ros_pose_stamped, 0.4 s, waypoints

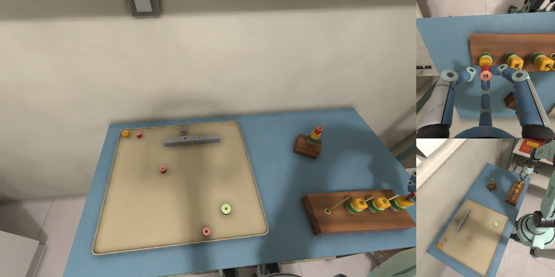R 183 -412 953, 0 0 -100, 55 84 0, 19, tips 0 -18 146, 16 9 146, -14 8 146. Base. Camera 50 201 1469, 61 -7 -79, -11 -99 0
pose: {position: {x: 0.1826, y: -0.4125, z: 0.9528}, orientation: {x: -0.287, y: -0.958, z: -0.001, w: 0.002}}
gripper: {position: 0.0189}
thumb: {thumb_x: 0.0000, thumb_y: -0.0179, thumb_z: 0.1463}
index: {index_x: 0.0158, index_y: 0.0088, index_z: 0.1463}
middle: {middle_x: -0.0143, middle_y: 0.0081, middle_z: 0.1462}
base: {forward: 0.0000, left: 0.0000, turn_left: 0.000}

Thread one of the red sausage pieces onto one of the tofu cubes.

pose: {position: {x: 0.1826, y: -0.4125, z: 0.9398}, orientation: {x: -0.287, y: -0.958, z: 0.000, w: 0.002}}
gripper: {position: 0.0282}
thumb: {thumb_x: 0.0000, thumb_y: -0.0235, thumb_z: 0.1466}
index: {index_x: 0.0205, index_y: 0.0113, index_z: 0.1467}
middle: {middle_x: -0.0198, middle_y: 0.0106, middle_z: 0.1465}
base: {forward: -0.0001, left: -0.0002, turn_left: 0.000}
